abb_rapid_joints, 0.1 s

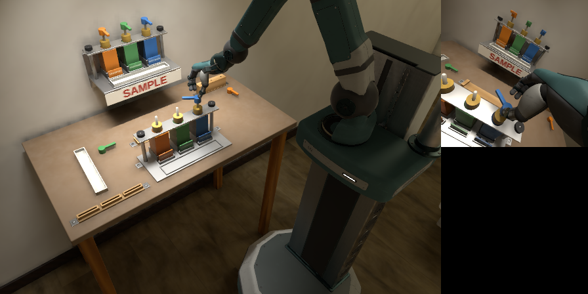R joints 75 23 128 -14 21, 215 -491 1055, 25 -8 -97, -4 -100 7, 33, tips 15 23 124, 21 71 125, 4 71 125. Torso joints 751. Base. Camera 778 362 1720, -46 -58 -67, -79 61 2
MoveAbsJ [75.4,22.6,127.7,-13.8,21.3], vmax, fine, tool0;
g_MoveTo 33.3;
Set_thumb [15.3,22.7,124.3];
Set_index [21.1,71.0,125.0];
Set_middle [4.1,71.1,125.5];
Set_torso [751.0];
Set_base [0.0,0.0,0.0];

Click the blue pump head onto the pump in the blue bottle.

MoveAbsJ [75.1,22.9,126.1,-11.6,18.9], vmax, fine, tool0;
g_MoveTo 26.5;
Set_thumb [15.3,26.7,124.3];
Set_index [21.1,67.0,125.0];
Set_middle [4.1,66.1,125.5];
Set_base [0.1,0.0,0.0];
